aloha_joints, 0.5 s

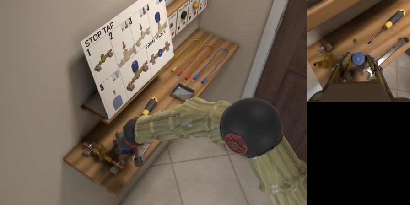R joints 20 -9 49 99 -40 19 62, 537 -249 34, 32 -34 -88, -73 -69 0, 55. Torso joints 119. Camera 206 371 1040, 23 -63 -74, -93 -37 3
[0.356, -0.156, 0.851, 1.736, -0.692, 0.334, 1.076, 0.41, 0.119]

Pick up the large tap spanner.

[0.376, -0.142, 0.679, 1.809, -0.499, 0.406, 0.760, 0.41, 0.119]
